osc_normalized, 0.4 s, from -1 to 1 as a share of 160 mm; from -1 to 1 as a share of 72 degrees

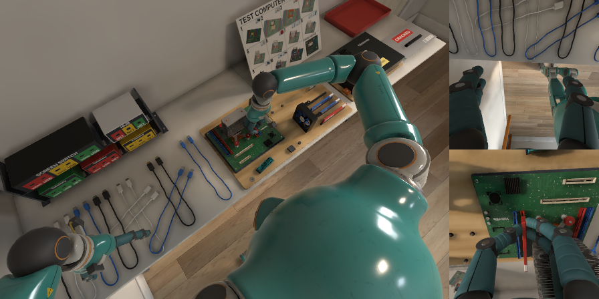R 439 -169 73, 2 2 -100, -1 100 2, 2, tips 0 -10 145, 12 9 146, -12 9 147. L 303 385 218, 0 0 -100, 0 -100 0, 126, tips 0 75 145, 12 -74 147, -12 -74 147. Base. Camera 133 149 795, 38 -21 -90, -58 -81 -5

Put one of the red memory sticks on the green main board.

[0.000, -0.007, -0.041, 0.020, -0.009, 0.007, 1.00, 0.000, 0.000, 0.000, 0.000, 0.000, 0.000, 0.000, 0.000, 0.000, 0.000, 0.000, 0.000, 0.000, 0.000, 0.000, -1.00, 0.000, 0.000, 0.000, 0.000, 0.000, 0.000, 0.000, 0.000, 0.000, 0.000, 0.000, 0.000]
